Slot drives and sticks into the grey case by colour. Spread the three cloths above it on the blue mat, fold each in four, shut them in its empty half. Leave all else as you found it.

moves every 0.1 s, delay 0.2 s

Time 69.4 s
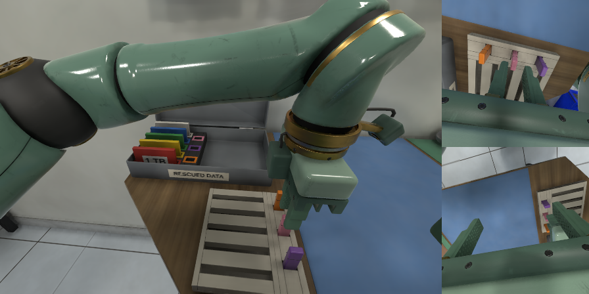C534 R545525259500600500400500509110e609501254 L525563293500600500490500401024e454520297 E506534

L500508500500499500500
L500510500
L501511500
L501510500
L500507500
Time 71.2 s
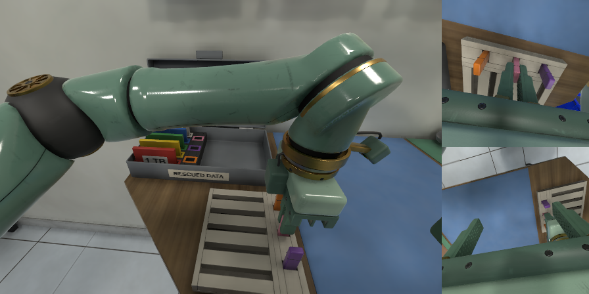C534 R545525259500600500400500509110e609501254 L526570293499600500491500400008e455524298 E506534

L495470500
L491465503
L486473508
L482485512
L481493517
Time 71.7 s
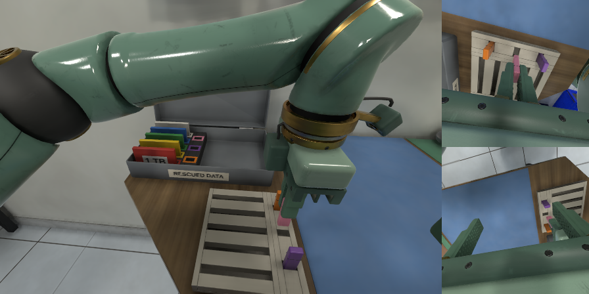C534 R545525260500600500400500509110e609501254 L523557294500600500491500400008e451515296 E506534

L482497521500500500500
L483499525
L483500529
L482499533
L482499535e490502501
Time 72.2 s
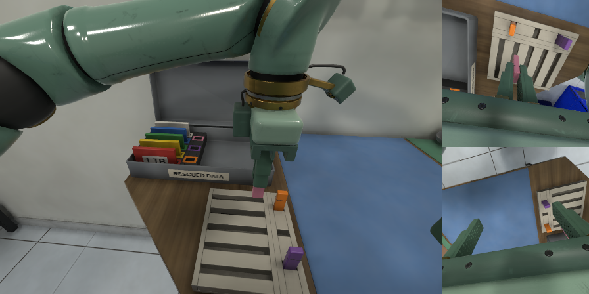C534 R545525259500600500400500509110e609501254 L513555306500600499491500400008e442513296 E506534

L483499536
L482499539
L482498540501500499500
L483499539
L483499539
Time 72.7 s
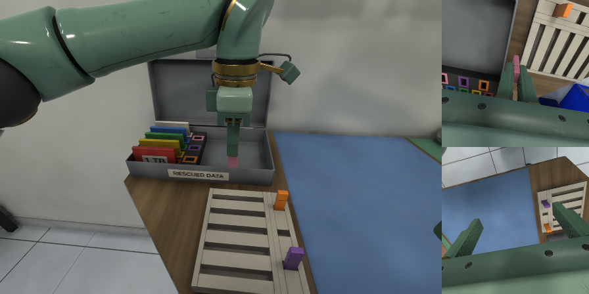C534 R545525259500600500400500509110e609501254 L503554327500600499491499400008e439513296 E506534

L483499538
L482499536
L482499535
L482500532
L482502529
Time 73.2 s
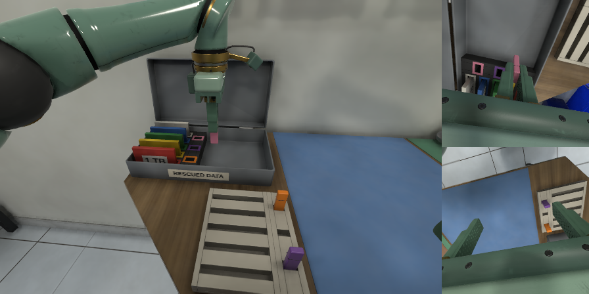C534 R545525259500600500400500509110e609501254 L493555348501600499491499400008e446514296 E506534

L484508524502500500500
L486514520
L488515515
L492510510e526514497
L497504504e520509497
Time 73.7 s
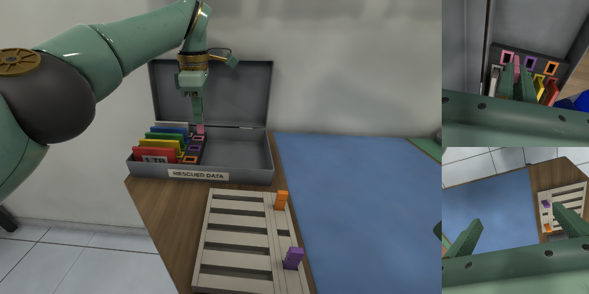C534 R545525259500600500400500509110e609501254 L484559361501600500491500400008e456520296 E506534

Le507503499
L500500500500500500500
hold
hold
L500501499
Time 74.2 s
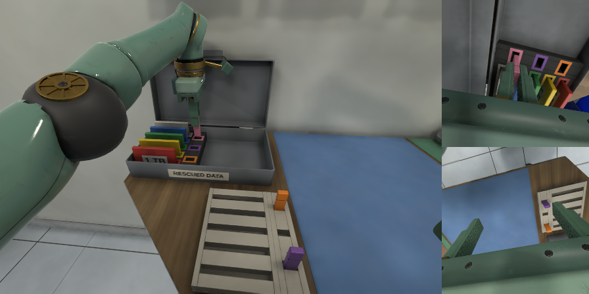C534 R545525259500600500400500509110e609501254 L482562363501600500491500400008e461523296 E506534

L500503500
L500504500
L500504500
L500505500e496502502
L500505500e495501502
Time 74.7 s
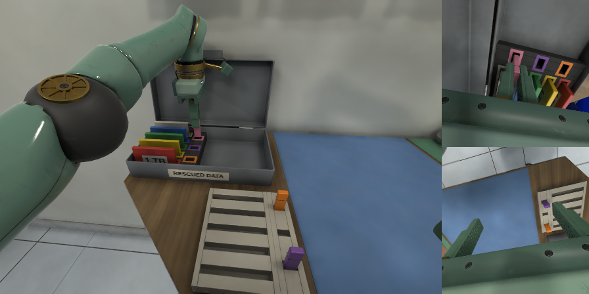C534 R545525259500600500400500509110e609501254 L483563364501600500491500400008e461524296 E506534

L500505500500500500500e495500502
L500505499e494500503
L499504500e491499503
L500503499e491498504
L500504499e493499503
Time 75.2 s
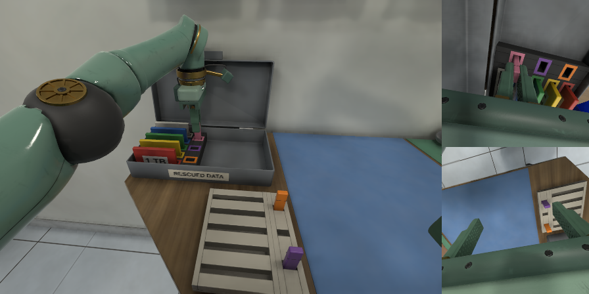C534 R545525260500600500400500509110e609501254 L483567364500600499491500400008e457525297 E506534

L500504500500500500500e494502501
L499504499
L500505500
L500504500
L500504499
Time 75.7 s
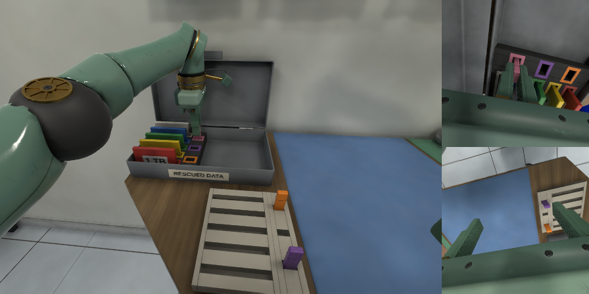C534 R545525259500600500400500509110e609501254 L483569364500600500491500400008e454525298 E506534

L499504500
L500504500
L500502499
L500499499
hold
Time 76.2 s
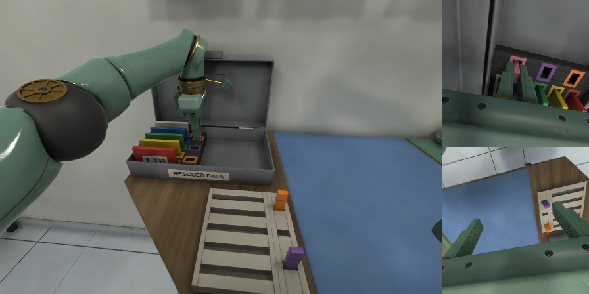C534 R545525259500600501400500509110e609501254 L483572364500600500491500400008e452525299 E506534

hold
hold
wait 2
L500499500500500500516
hold
hold
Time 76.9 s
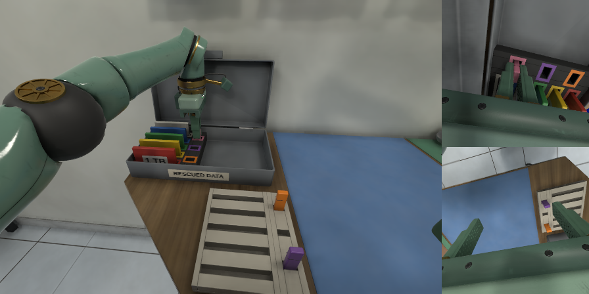C534 R545525259500600500400500509110e609501254 L483571364500600500491500400008e453525299 E506534

hold
hold
hold
L500488499
L500477498
L503474492
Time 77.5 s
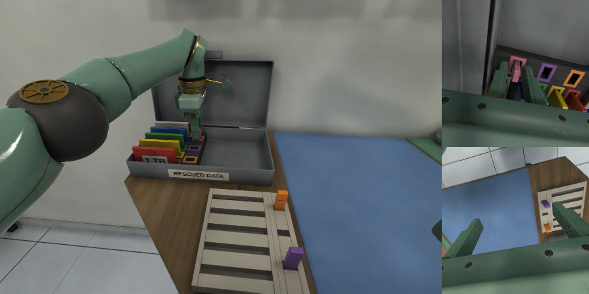C534 R545525259500600500400500509110e609501254 L483570364500600499491499400024e455525298 E506534

L506477486
L509485478
L514492469500500501500
L516496465
L517498464
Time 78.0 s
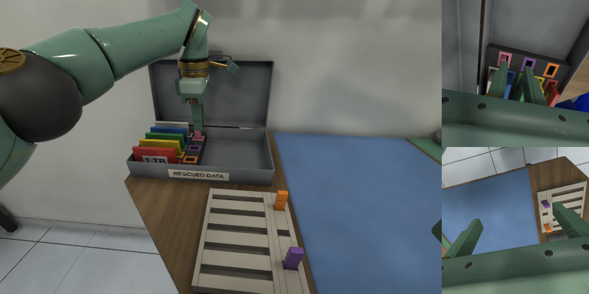C534 R545525259500600500400500509110e609501254 L487560355499600500491500400024e445516297 E506534

L518499464
L518499464
L518500464
L518500463
L518500463
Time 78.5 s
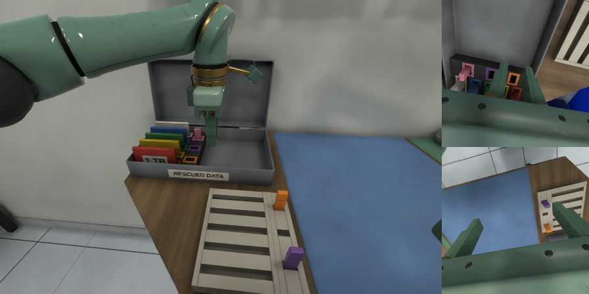C534 R545525259500600500400500509110e609501254 L497559336500600501490501400024e437513296 E506534

L518500464499500500500
L519500463
L518500464
L518500463
L518500463e511505502
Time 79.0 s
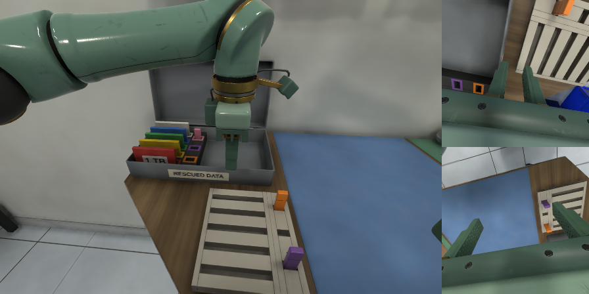C534 R545525259500600500400500509110e609501254 L507559316500600501491501400024e438513296 E506534

L518501464
L517500465
L517500464
L518500464
L516502466
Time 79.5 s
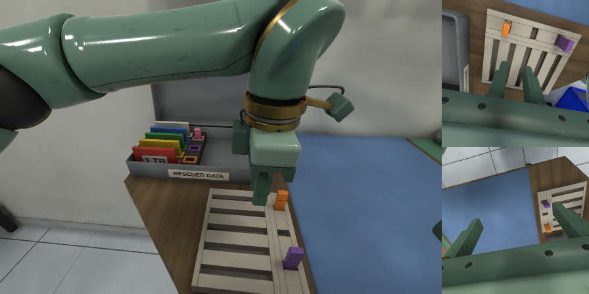C534 R545525259500600500400500509110e609501254 L516559296500600501490501400024e445514296 E506534

L514505470
L512507476
L509506482
L505504489500500501500
L502501495
